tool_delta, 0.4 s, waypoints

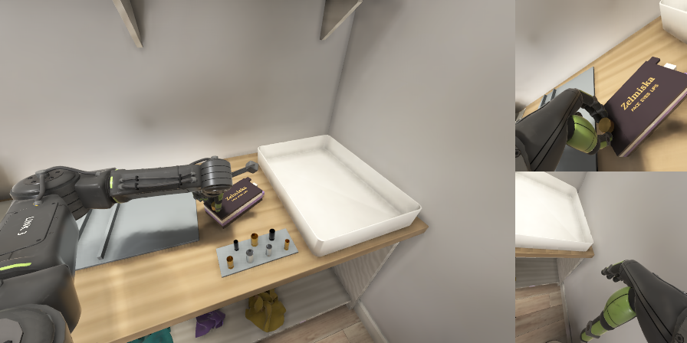R 418 302 126, 0 100 0, 39 0 92, 96, tips 15 -12 123, 21 106 124, 4 106 125, -13 107 122, -28 104 102. L -133 476 453, -1 100 2, 52 2 -85, 24, tips 15 -27 124, 24 -66 125, 6 -65 125, -10 -40 66, -21 -39 59. Base. Camera 545, 0 61 79, 100 0 0

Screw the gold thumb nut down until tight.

R500500500 L501500500500500516482t501491498i499503499m500506498r500500497l501500497 B500500500
